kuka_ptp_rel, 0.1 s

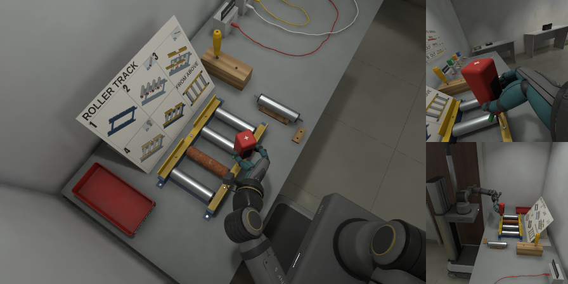R joints -94 96 -90 126 43 51 130, 441 -47 194, 71 -44 -54, -53 -85 -2, 37, tips 14 12 106, 19 61 106, 3 61 106. Torso joints 556. Base. Camera 402 176 813, 19 -30 -94, -84 -54 0

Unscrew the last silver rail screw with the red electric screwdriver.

PTP_REL {A1 0.04, A2 0.21, A3 0.52, A4 -0.11, A5 0.26, A6 -0.15, A7 0.32}
GRIP(22.0)
